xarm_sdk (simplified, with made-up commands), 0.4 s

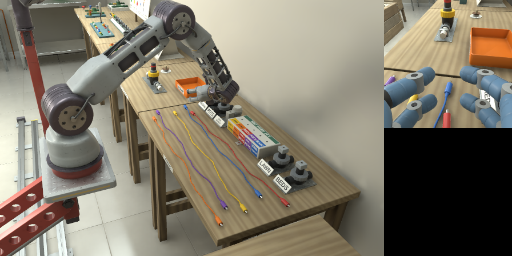R 816 315 959, -15 90 -41, 99 17 1, 28, tips 18 -22 147, 18 22 146, -18 22 147, -18 -22 147. Base. Camera 240 -952 1602, 35 78 -51, 92 -40 2
arm.set_servo_cartesian([816.0, 314.6, 958.7, 178.0, -65.8, 101.6])
arm.set_gripper_position(186)
arm.move_thumb(18.4, -21.9, 146.7)
arm.move_index(18.4, 21.7, 146.4)
arm.move_middle(-18.4, 22.0, 146.6)
arm.move_ring(-18.4, -21.6, 146.6)
base.move(0.0, 0.0, 0.0)

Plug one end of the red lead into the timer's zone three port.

arm.set_servo_cartesian([815.5, 306.2, 941.4, 177.9, -65.8, 101.1])
arm.set_gripper_position(117)
arm.move_thumb(18.4, -16.9, 146.7)
arm.move_index(18.4, 16.7, 146.4)
arm.move_middle(-18.4, 17.0, 146.6)
arm.move_ring(-18.4, -16.6, 146.5)
base.move(0.0, 0.2, 0.0)
